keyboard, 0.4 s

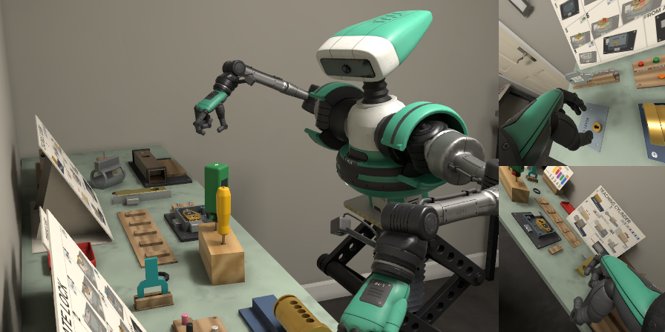R -123 397 1838, -1 100 0, -76 -1 -65, 30, tips 16 16 107, 16 78 108, 6 44 74, -10 41 66, -22 39 59. L 144 500 746, -1 100 1, 61 0 79, 40, tips 15 -19 124, 24 -74 125, 6 -74 126, -10 -40 66, -21 -39 60. Base. Camera 577, 0 26 97, 100 1 0

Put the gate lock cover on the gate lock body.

R> x1 L> d1 f24 s3
